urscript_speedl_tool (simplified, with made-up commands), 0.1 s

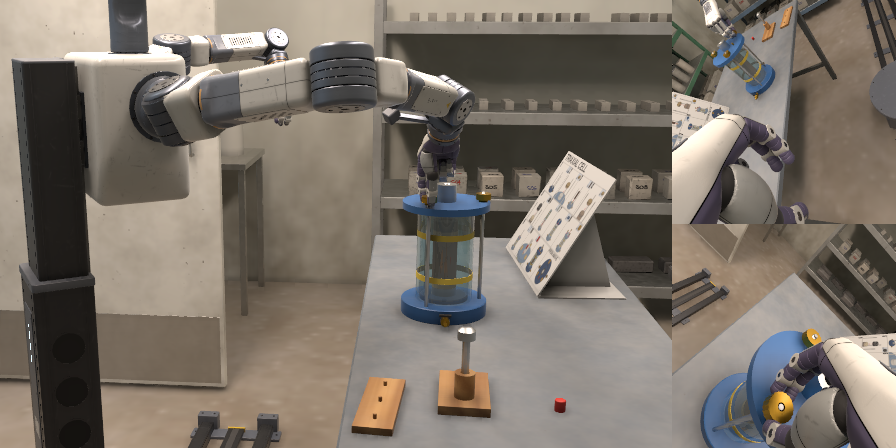R 183 323 1612, 2 100 -1, -6 1 100, 22, tips 15 26 124, 24 64 125, 7 64 125, -10 43 56, -22 42 51. L -149 244 2276, 0 100 0, -37 0 93, 39, tips 15 -20 125, 23 -73 125, 7 -74 125, -10 -40 66, -21 -39 59. Base. Camera 577, 0 23 97, 100 0 0

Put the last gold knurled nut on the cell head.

right: speedl(in_tool([-0.005, 0.006, 0.001, 0.01, 0.08, 1.29]), a=5)
right: rq_move(236)
right: set_thumb([0.000, 0.000, 0.000])
right: set_index([0.000, 0.000, 0.000])
right: set_middle([0.000, 0.000, 0.000])
right: set_ring([0.000, 0.000, 0.000])
right: set_little([0.000, 0.000, 0.000])
left: speedl(in_tool([0.000, 0.000, 0.000, 0.00, 0.00, 0.00]), a=5)
left: rq_move(152)
left: set_thumb([0.000, 0.000, 0.000])
left: set_index([0.000, 0.000, 0.000])
left: set_middle([0.000, 0.000, 0.000])
left: set_ring([0.000, 0.000, 0.000])
left: set_little([0.000, 0.000, 0.000])
set_base([0.000, 0.000, 0.00])
